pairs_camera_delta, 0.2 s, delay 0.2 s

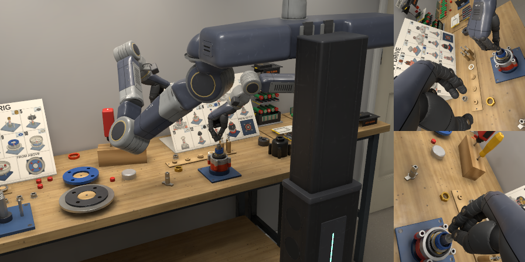R 80 24 1608, 3 94 35, -94 -9 33, 0, tips 16 49 123, 25 54 125, 6 49 124, -10 41 60, -21 40 54. L -123 -79 1535, 3 93 36, -73 27 -63, 32, tips 15 -24 125, 24 -70 125, 6 -71 125, -10 -40 66, -21 -39 60. Base. Camera 743, -2 -93 -36

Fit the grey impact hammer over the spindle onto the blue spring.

R: position x=+9 y=-2 z=+12 rotation rx=+0.0 ry=+1.9 rz=+0.6 thumb thumb_x=+0 thumb_y=+2 thumb_z=-3 index index_x=-2 index_y=+0 index_z=-1 middle middle_x=+0 middle_y=+2 middle_z=-1 ring ring_x=+0 ring_y=+0 ring_z=+2 little little_x=+0 little_y=+0 little_z=+2 | L: position x=+0 y=+0 z=+1 grip=-1 middle middle_x=+0 middle_y=+0 middle_z=+0 ring ring_x=+0 ring_y=+0 ring_z=+0 little little_x=+0 little_y=+0 little_z=-1
